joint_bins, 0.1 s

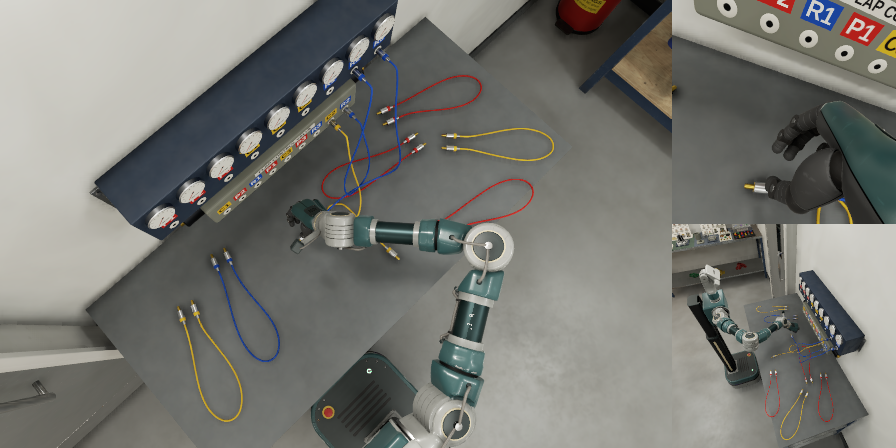R joints 110 62 -123 104 -111 42 -110, 590 -237 101, 1 28 -96, 98 -19 -4, 24, tips 15 27 124, 24 66 125, 6 67 125, -10 40 66, -21 39 59. Torso joints 682. Base. Camera 323 -124 1322, 16 -15 -97, -69 -72 0

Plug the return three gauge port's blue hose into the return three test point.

126 130 126 128 123 121 112 66 128 128 128 128 128 128 128 128 128 128 128 128 128 128 128 128 128 128 128
